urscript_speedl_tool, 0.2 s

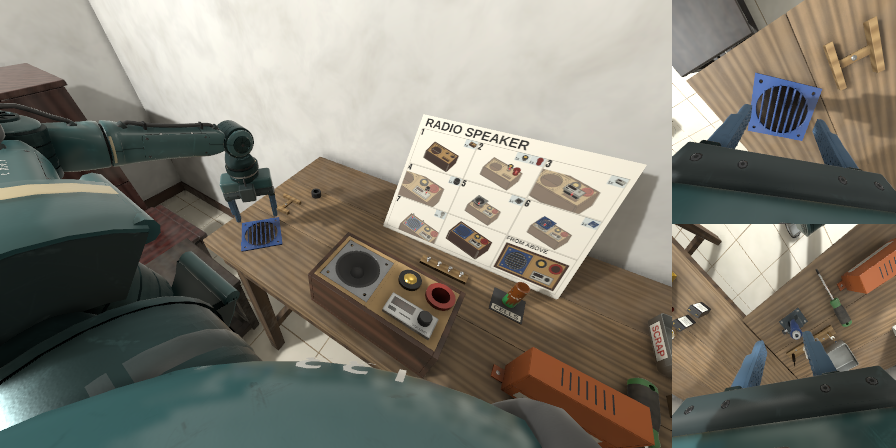R 531 258 -102, 0 100 1, -52 -1 85, 49. L -208 457 494, 0 100 0, 97 0 24, 82. Base. Head 37 45. Camera 1321, 0 71 71, 100 0 0

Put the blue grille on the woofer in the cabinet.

speedl(in_tool([0.000, 0.000, 0.000, 0.00, 0.00, 0.00]), a=5) # right
rq_move(142) # right
speedl(in_tool([0.000, 0.000, 0.000, 0.01, -0.02, 0.02]), a=5) # left
rq_move(65) # left
set_base([0.000, 0.000, 0.00])
set_head([0.00, 0.00])
